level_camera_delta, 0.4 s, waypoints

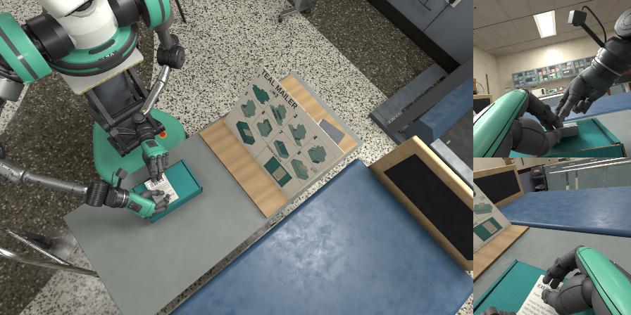R -132 1047 268, 50 70 51, 71 1 -71, 6, tips 15 36 124, 24 57 126, 6 57 125, -10 40 66, -22 39 59. L -168 1050 333, 15 53 -83, -56 74 38, 0, tips 15 -40 124, 24 -49 125, 6 -53 125, -10 -43 56, -22 -42 51. Base. Camera 1141, 11 92 37, 99 -12 0

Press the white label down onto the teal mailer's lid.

R501516501500500500500m500500500r500500500l500500500 L500500500t503491497i497506497m500503498r500500500l501501501 B500500500
